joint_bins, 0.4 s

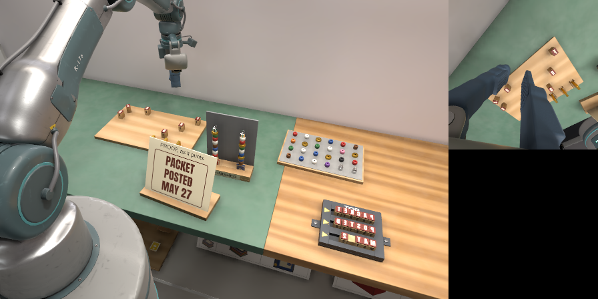R joints 10 59 60 0 61 -114, 739 -120 143, -1 0 -100, -97 -25 1, 26. Torso joints 294. Base. Camera -249 -298 686, 76 0 -65, 2 -100 2

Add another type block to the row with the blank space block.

97 136 132 127 114 146 74 128 128 128 128
